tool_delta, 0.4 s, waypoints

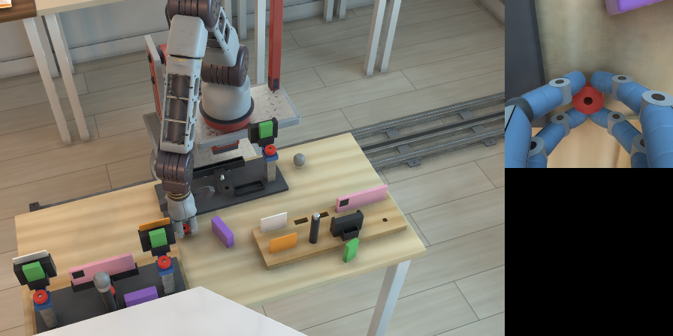R -183 1290 955, 0 100 0, 37 0 -93, 4, tips 19 -10 146, 18 10 146, -18 7 146, -18 -9 146. Base. Camera 1311, 0 74 67, 100 0 0

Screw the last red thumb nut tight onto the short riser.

R510493426500500431496t500503499i500496499m500496499r500505498 B500500500
